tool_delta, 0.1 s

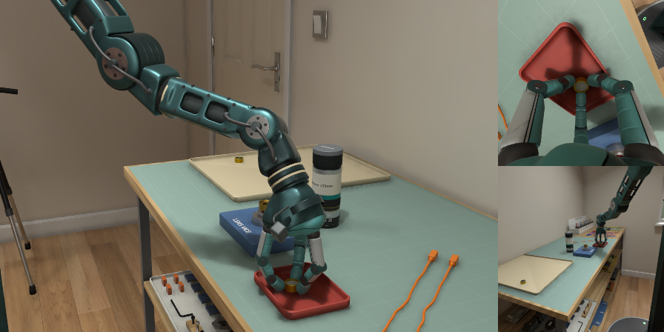R 70 427 803, 0 100 0, -67 0 75, 24, tips 0 -20 152, 18 10 153, -18 10 153. Base. Camera 447, 0 28 96, 100 0 0

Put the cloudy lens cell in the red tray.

R500499493500500500507t500495499i504502499m496502499 B500500500
